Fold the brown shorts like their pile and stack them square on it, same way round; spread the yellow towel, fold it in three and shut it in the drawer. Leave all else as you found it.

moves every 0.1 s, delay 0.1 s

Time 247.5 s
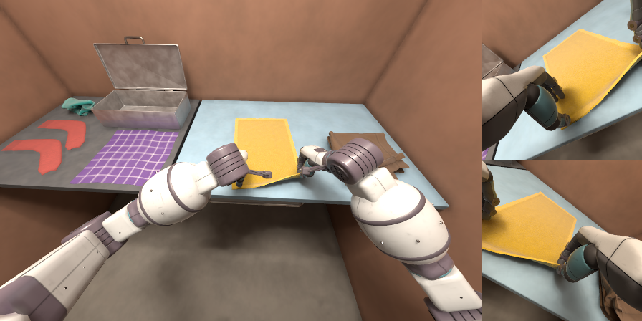C549 R560631342500600505500495600000t522552651i528570654m506564651e628633239 L500636341501600503495503400047t521475653i530408655m506408654e397631283 E503549

L500508500
L500506500
hold
hold
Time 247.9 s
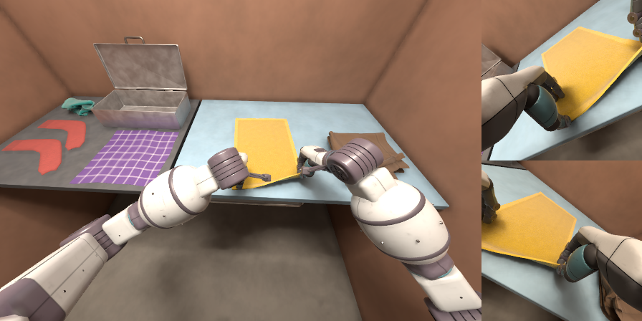C549 R560631342500600505500495600000t522552651i528570654m506564651e628632239 L500638341500600503495503400048t521476653i530408655m506408654e397632282 E503549

hold
L500501500
L500503500
L500503500
L500503501
L500504501
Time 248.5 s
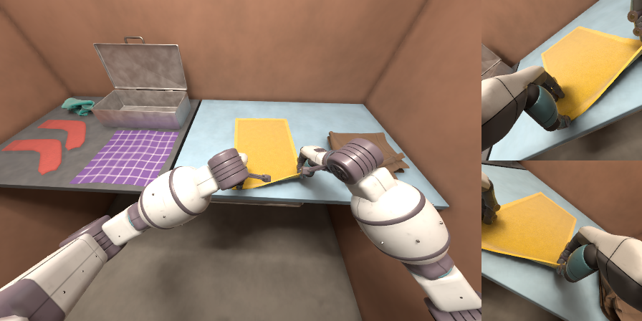C549 R560631342500600505500495600000t522552651i528570654m506564651e628633239 L500639341501600503495503400048t521476653i530408655m506408654e397632282 E503549

L500503500
hold
Lt501499500i500501500
Lt501498500i500502500
L500502500500500500500t501490499i500506499m500503500
Lt501483497i500510498m500505499
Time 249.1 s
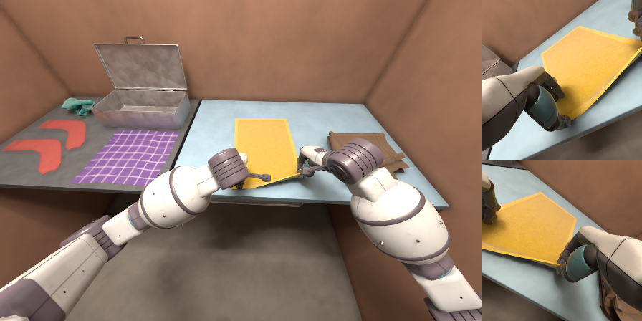C549 R560631342500600505500495600000t522552651i528570654m506564651e628633239 L500639342501600503495503400048t521476653i530408655m506408654e397632282 E503549

L500503501t502480496i500512497m500507498
Lt502480495i500513497m500509498
Lt501490498i500508499m500506499
L500501499t500500501i500502501
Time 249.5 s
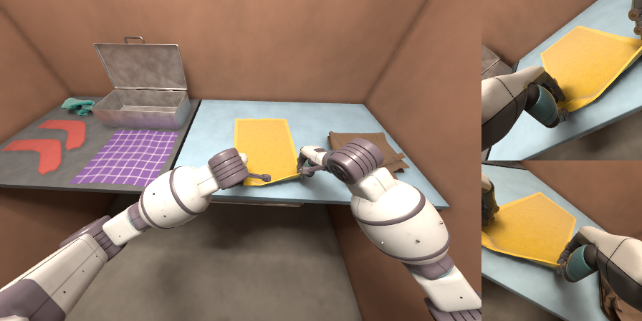C549 R560631342500600505500495600000t522552651i528570654m506564651e628632239 L500640342501600503495503400014t523454649i530423652m506416653e397632282 E503549

L500502499t499506503i500498502m500501501
Lt499507503m500501501
L499503500t499506502i500498501
Lt499505501i500498501m500502501
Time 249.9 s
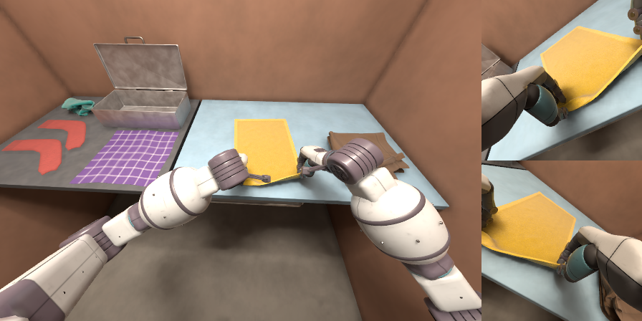C549 R560630342500600505500495600000t522552651i528570654m506564651e628633239 L500640342501600503495503400016t523457651i530424653m506417653e397632282 E503549

hold
L500503500t499504501i500497501m500501501
Lt499506501i500495501m500498500
Lt499509501i500492501m500496500
hold
Lt500509501i500493500m500496501
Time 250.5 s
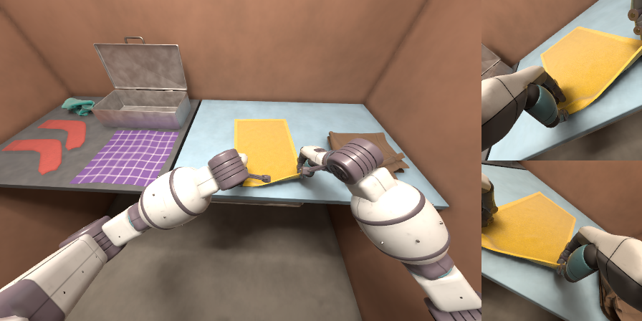C549 R560631342500600505500495600000t522552651i528570654m506564651e628633239 L500640342501600503495503400024t522463652i529420654m506417654e397632282 E503549

L499503500t500505501i501497500m500498501
Lt500501501i500500501
L500503500t501494500i500505500m500502500
Lt501485497i500510498m500504499
